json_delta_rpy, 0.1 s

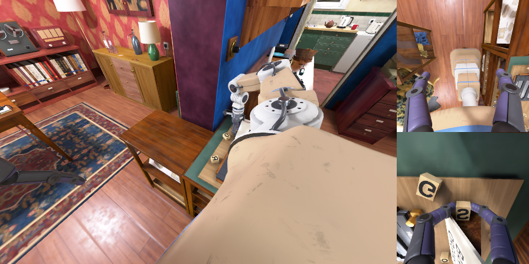R 168 -688 32, -14 0 -99, -3 -100 0, 24, tips 0 -20 145, 0 21 146. L 346 30 339, 0 0 -100, 0 -100 0, 126, tips 0 75 146, 0 -74 147. Base. Head -58 45. Camera 61 -73 614, 37 -60 -71, -85 -53 0

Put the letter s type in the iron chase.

{"right": {"position": {"x": 0.7, "y": 0.0, "z": 0.0}, "grip": 0.06}}
